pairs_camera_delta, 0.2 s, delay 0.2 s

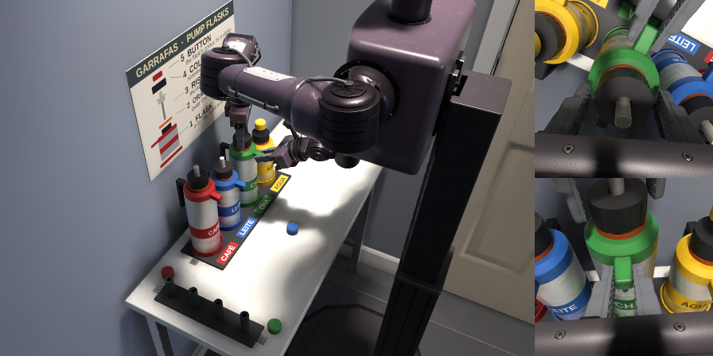R -19 -66 1424, -78 10 62, 45 -60 66, 17. L -73 -121 1411, 0 74 67, -12 66 -74, 66. Base. Camera 1111, 0 -74 -67

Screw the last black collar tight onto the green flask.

R: position x=+0 y=+0 z=+0 rotation rx=-0.1 ry=-0.1 rz=-0.1 grip=-17 | L: position x=+0 y=-1 z=+2 rotation rx=-0.2 ry=-32.5 rz=-29.1 | base forward=+0 left=+0 turn_left=+0.0
